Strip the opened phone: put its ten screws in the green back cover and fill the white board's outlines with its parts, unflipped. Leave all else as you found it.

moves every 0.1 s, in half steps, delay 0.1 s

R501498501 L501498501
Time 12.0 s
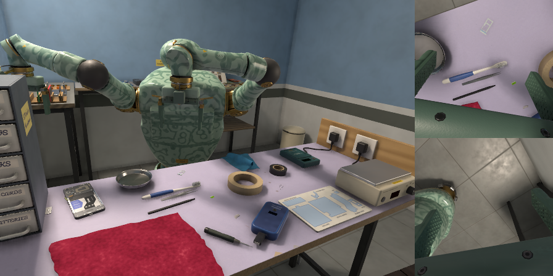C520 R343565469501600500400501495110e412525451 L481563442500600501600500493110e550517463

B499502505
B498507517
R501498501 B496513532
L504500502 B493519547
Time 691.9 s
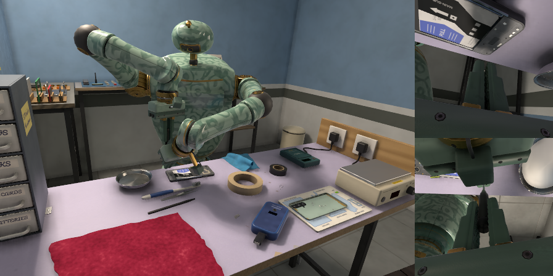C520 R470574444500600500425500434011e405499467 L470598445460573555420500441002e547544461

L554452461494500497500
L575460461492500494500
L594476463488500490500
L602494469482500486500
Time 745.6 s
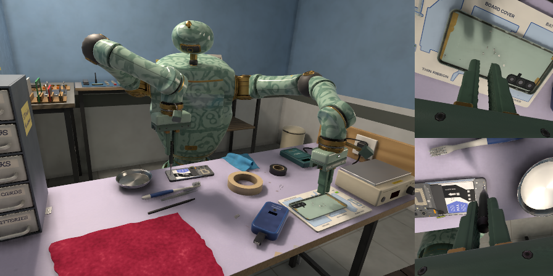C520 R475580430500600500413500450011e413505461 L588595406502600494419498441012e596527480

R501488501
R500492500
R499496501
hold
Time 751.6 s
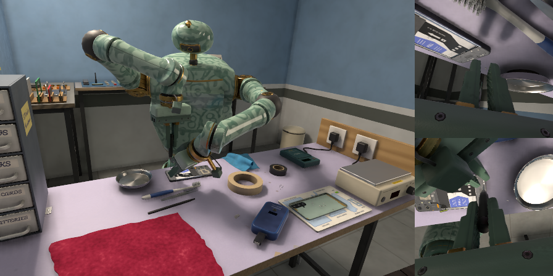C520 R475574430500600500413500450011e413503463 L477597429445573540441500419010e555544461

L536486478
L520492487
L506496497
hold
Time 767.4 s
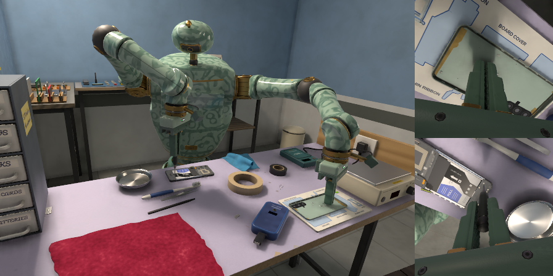C520 R479581431500600500460500408011e420498464 L592603403503600491433495426007e596532479

L499498501
hold
hold
hold
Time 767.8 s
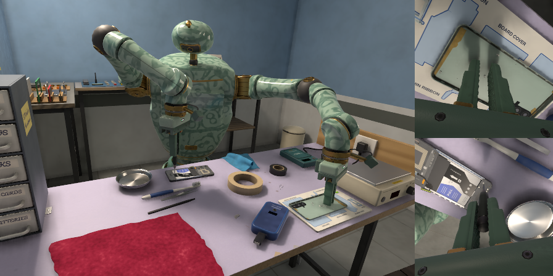C520 R478581431500600500460500408011e420498464 L592603403503600491433495426012e596532479

L501494501
L501486501
L499474501
L499460501
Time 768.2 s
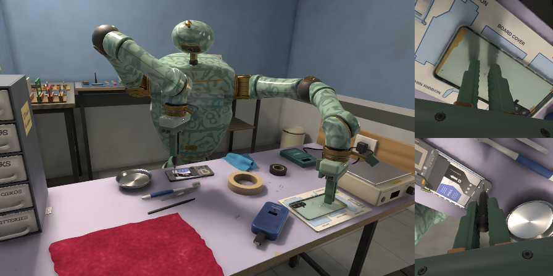C520 R478581431500600500460500408011e420498464 L592601403503600491433495426012e596531479

L500462503
L500480503
hold
hold
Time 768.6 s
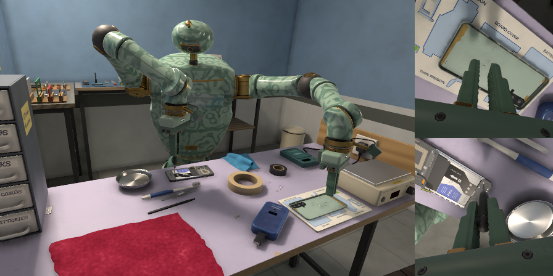C520 R478581431500600500460500408011e420498464 L592595403503600491433495426012e597528480

hold
R500504503
R500510503
R499510501
R499506501
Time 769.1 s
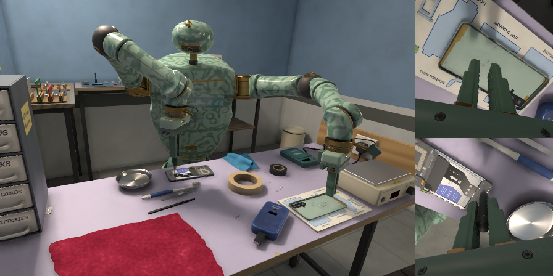C520 R478583431500600500460500408011e420499464 L592595403503600491433495426012e596528480

hold
hold
hold
R500502503501484499500
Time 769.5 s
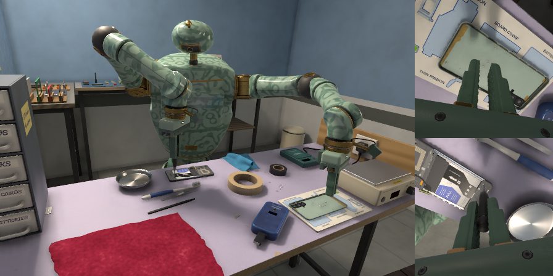C520 R478583431500600500460500408011e420499464 L592595403503600491433495426012e596528480

R500502503501466499500
R500502503501444501500
R500502503501426501500
R500502503501410501500
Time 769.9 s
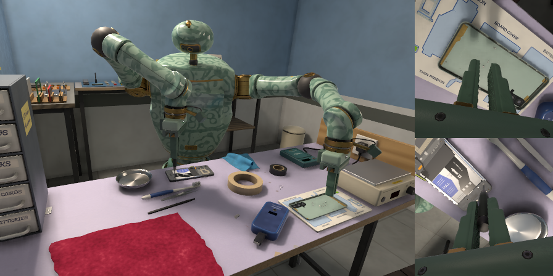C520 R478583431500600500491500400011e420500463 L592595403503600491433495426012e596528480

R500502503503398500500
R500502503503394500500
R500502503501392501500
R500502503500392500500
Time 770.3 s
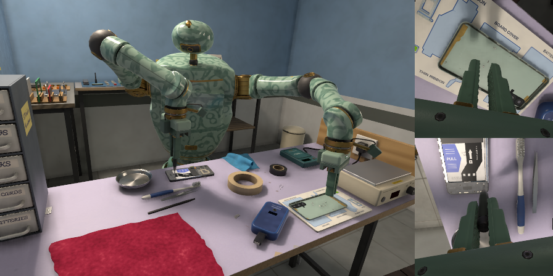C520 R478583431500600500562500421011e418502462 L592595403503600491433495426012e596528480

R500502503503392500500
R500502503503392500500
R500502503501392501500
R500502503501392501500e501502499
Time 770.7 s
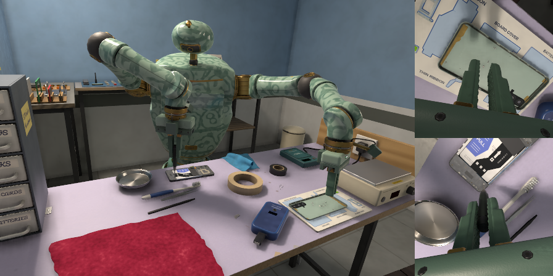C520 R478583431500600500600500491011e417504461 L592595403503600491433495426012e596528480

R498502504503392500500
R498502504503392500500
R499502501501392501500
R499502501501392501500
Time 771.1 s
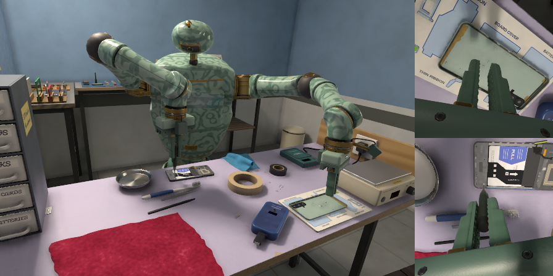C520 R478583432500600500575500566011e416504461 L592595403503600491433495426012e596528480

R499502501501392501500
R499502501501392501500
R499502501501392501500
R497502500501392501500
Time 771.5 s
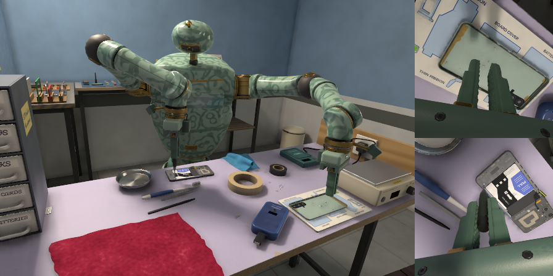C520 R478583432500600500503500600011e416506461 L592595403503600491433495426012e596528480

R497502500501394501500
R497502500501392501500e500500500
R499500501501392501500
R500500500500392503500
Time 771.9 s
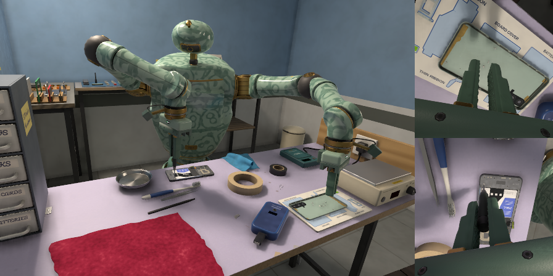C520 R478583432501600500430500571011e415506460 L592595403503600491433495426012e596528480

R500502500499394501500
R500502500500394500500
R500500500500392500500
R500500500501394501500
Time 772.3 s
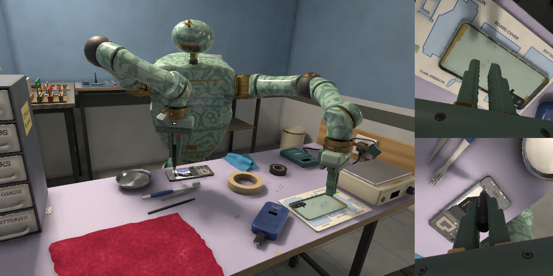C520 R478583432500600500400500498011e415507460 L592595403503600491433495426012e596528480

R500502500501400501500
R500502500500438500500
R500500500500478500500
hold
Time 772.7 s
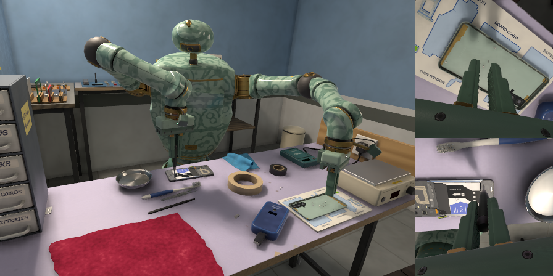C520 R478583432500600500417500443011e415508460 L592595403503600491433495426012e596528480

hold
R500496503
R500492503499504499500
R499488501499514499500
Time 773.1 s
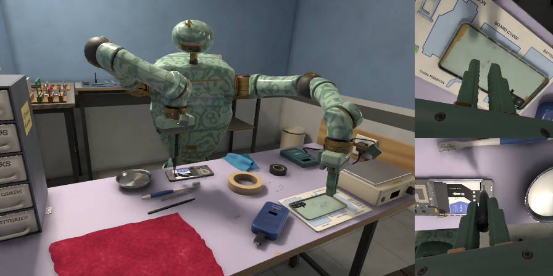C520 R478583432500600500418500443011e415508460 L592595403503600491433495426012e596528480

R499490501500530500500
R499492501500566500500e504490504
R500494500499600499500e503488506
R499496501499614499500
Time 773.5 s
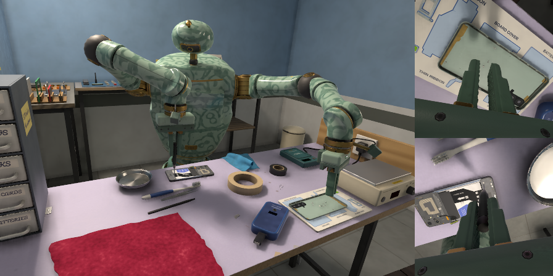C520 R478581431500600500403500477011e415506461 L592595403503600491433495426012e596528480

R500498503499616499500
R500498503499616499500
R500498503499616499500
R500498503500616500500
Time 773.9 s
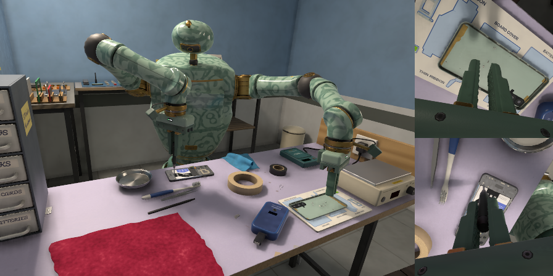C520 R478581432500600500420500561011e415505461 L592595403503600491433495426012e596528480

R499498501500616500500
R500498500499616499500e501492504
R501498501499616499500 Le496490498
R500500503499616499500
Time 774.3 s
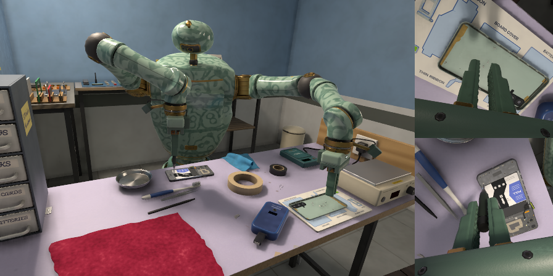C520 R478581432500600500496500600011e415504461 L592595403503600491433495426012e596528480

R500500503497616500500
R499498501499616499500
R501498501499616499500
R500498500500616500500e510490505
